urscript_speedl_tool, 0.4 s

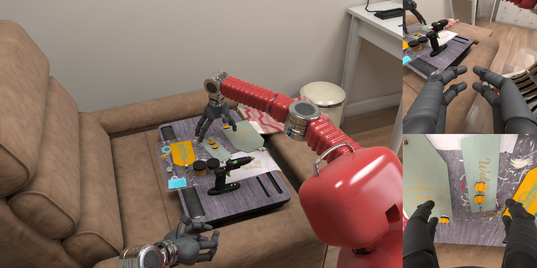R -5 869 1161, -6 99 12, -91 -1 -41, 126, tips 18 -74 147, 18 74 146, -18 74 146, -18 -74 146. L -37 799 604, 61 50 62, 71 0 -70, 9, tips 18 13 146, 18 -13 147, -18 -13 146, -18 13 146. Camera 990, -4 60 80, 100 7 0

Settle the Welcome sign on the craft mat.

speedl(in_tool([-0.023, -0.015, -0.023, -0.01, -0.09, 0.00]), a=5) # right
rq_move(0) # right
set_thumb([0.000, 0.000, 0.000]) # right
set_index([0.000, 0.000, 0.000]) # right
set_middle([0.000, 0.000, 0.000]) # right
set_ring([0.000, 0.000, 0.000]) # right
speedl(in_tool([0.000, 0.000, 0.000, 0.00, 0.00, 0.00]), a=5) # left
rq_move(236) # left
set_thumb([0.000, 0.000, 0.000]) # left
set_index([0.000, 0.000, 0.000]) # left
set_middle([0.000, 0.000, 0.000]) # left
set_ring([0.000, 0.000, 0.000]) # left
